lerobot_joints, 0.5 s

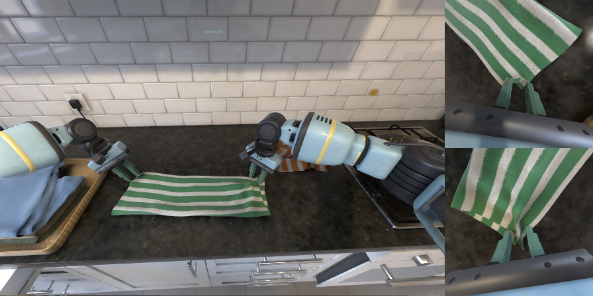R joints 95 28 -88 85 88 -85 -79, 509 -123 939, -8 9 -99, 70 72 0, 28. L joints 97 56 -94 77 114 -73 -141, 519 332 939, -6 -44 -89, -41 83 -38, 25. Torso joints 482. Base. Head 0 42. Camera 142 0 1411, 74 0 -67, 0 -100 0
{"right_j1.pos": 95.1, "right_j2.pos": 28.0, "right_j3.pos": -87.5, "right_j4.pos": 85.0, "right_j5.pos": 87.6, "right_j6.pos": -85.1, "right_j7.pos": -79.2, "right_grip.pos": 26, "left_j1.pos": 97.0, "left_j2.pos": 55.6, "left_j3.pos": -93.8, "left_j4.pos": 77.3, "left_j5.pos": 114.5, "left_j6.pos": -73.2, "left_j7.pos": -141.4, "left_grip.pos": 23, "t1.pos": 482.4, "forward.pos": 0.0, "left.pos": 0.0, "turn_left.pos": 0.0, "pan.pos": 0.0, "tilt.pos": 41.9}

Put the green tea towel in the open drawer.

{"right_j1.pos": 95.7, "right_j2.pos": 28.2, "right_j3.pos": -87.1, "right_j4.pos": 85.5, "right_j5.pos": 88.0, "right_j6.pos": -85.8, "right_j7.pos": -78.4, "right_grip.pos": 32, "left_j1.pos": 97.6, "left_j2.pos": 56.1, "left_j3.pos": -93.4, "left_j4.pos": 77.4, "left_j5.pos": 114.6, "left_j6.pos": -74.2, "left_j7.pos": -141.5, "left_grip.pos": 28, "t1.pos": 482.4, "forward.pos": 0.0, "left.pos": 0.1, "turn_left.pos": 0.0, "pan.pos": 0.0, "tilt.pos": 41.9}
